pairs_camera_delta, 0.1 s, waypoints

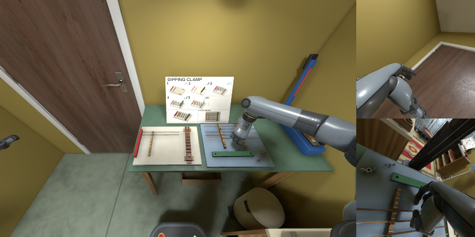R 334 105 717, -1 41 91, -49 79 -36, 2, tips 17 33 107, 25 60 109, 6 44 75, -13 40 66. L -483 41 312, 10 -79 61, 97 22 12, 96, tips 17 13 122, 29 -106 123, 6 -107 125, -18 -107 121. Base. Head 0 46. Camera 649, 0 -69 -73

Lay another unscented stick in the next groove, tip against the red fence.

R: position x=+2 y=+5 z=+9 rotation rx=+0.3 ry=-0.1 rz=-0.9 grip=+1 thumb thumb_x=+0 thumb_y=+0 thumb_z=+0 index index_x=+0 index_y=+1 index_z=+0 middle middle_x=+0 middle_y=+0 middle_z=-2 ring ring_x=+0 ring_y=+0 ring_z=+0 | L: position x=+0 y=+0 z=+0 rotation rx=+0.3 ry=+0.4 rz=+0.6 index index_x=+0 index_y=+0 index_z=+0 middle middle_x=+0 middle_y=+0 middle_z=+0 ring ring_x=+0 ring_y=+0 ring_z=+0 | base forward=-1 left=+0 turn_left=+0.0 | head pan=+0.2 tilt=+0.0
